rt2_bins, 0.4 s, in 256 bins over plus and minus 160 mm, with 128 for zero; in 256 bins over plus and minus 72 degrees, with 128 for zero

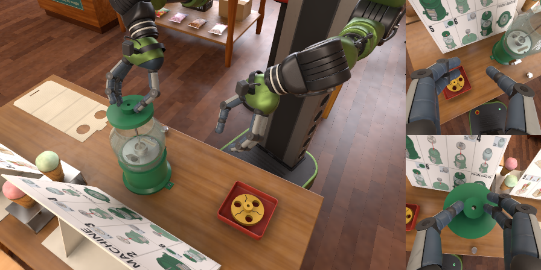R 673 -32 1074, 64 18 -75, 45 -87 18, 35, tips 0 -25 145, 12 31 147, -12 24 150. L 556 177 1043, 61 -12 -79, -19 -98 0, 44, tips 0 31 145, 12 -30 147, -12 -30 147. Base. Camera 873 438 1502, -45 -49 -75, -74 67 0

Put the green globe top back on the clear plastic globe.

0 127 129 122 124 128 128 214 128 128 128 128 128 128 128 128 128 128 128 128 128 128 128 166 128 128 128 128 128 128 128 128 128 128 128 128
